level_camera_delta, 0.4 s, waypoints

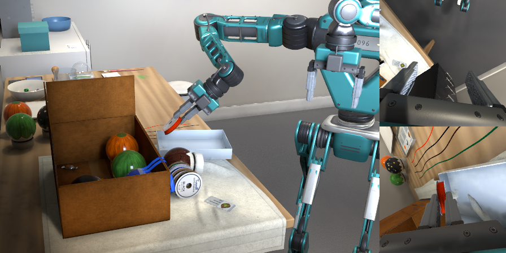R -23 549 1361, -73 68 1, 68 73 -1, 15. L 345 373 1056, 0 100 0, 89 0 -45, 94. Camera 653, 1 39 92, 100 -1 0

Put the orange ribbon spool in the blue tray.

R500535502500500500540 L500500500
